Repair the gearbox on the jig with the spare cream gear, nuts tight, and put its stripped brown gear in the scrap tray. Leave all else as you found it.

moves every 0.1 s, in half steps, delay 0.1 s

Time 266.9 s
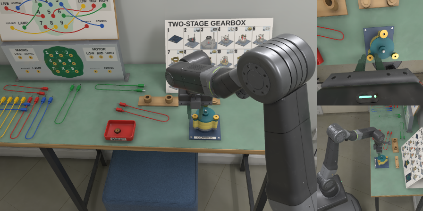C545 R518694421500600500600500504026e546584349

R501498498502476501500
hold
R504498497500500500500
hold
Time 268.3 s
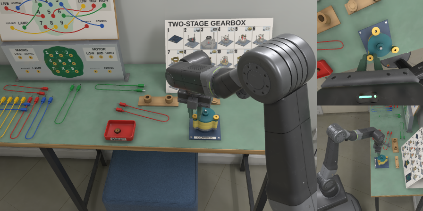C545 R518694421500600500589500455019e546584349

R501498498500620500500
R501498498500620500500
R501498498500620500500
R501498498500618500500
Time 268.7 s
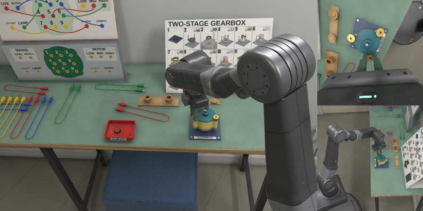C545 R518694421500600500509500400019e546584349

R501498498500618500500
R501498498500620500500
R501498498500620500500
R501498498500620500500
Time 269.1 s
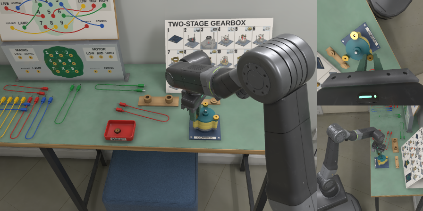C545 R518695421500600500436500423019e546584349

R501500498500620500500
R501500498500618500500
R501500498500618500500
R503498499500620500500
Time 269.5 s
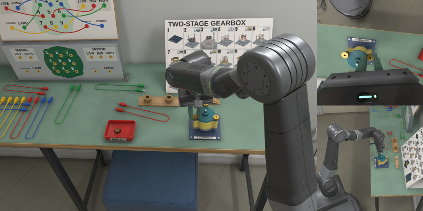C545 R518695420500600500401500513019e546584349

R503498499500620500500
R503500499500620500500
R501500498500620500500
R501500498500618500500
